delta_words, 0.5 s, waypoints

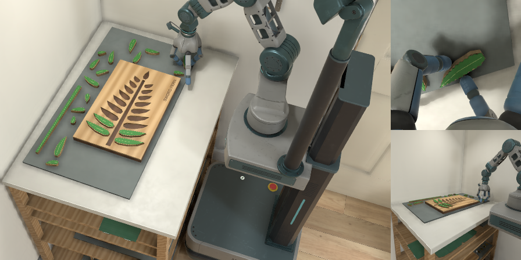R 73 1462 1401, 0 100 0, 100 0 8, 26, tips 0 -22 158, 124 0 138, 0 23 157, -124 0 139. Base. Camera 1491, 6 81 59, 100 -8 0

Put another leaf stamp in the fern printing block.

R right 0 close 22t500507498i498500502m500493498r501500501
